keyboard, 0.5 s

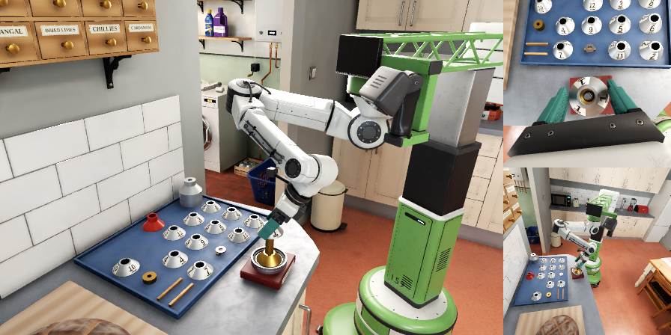R 52 536 832, -52 84 17, 32 0 95, 72. Base. Camera 689, 0 40 92, 100 -1 0

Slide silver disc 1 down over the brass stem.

> f6 x5
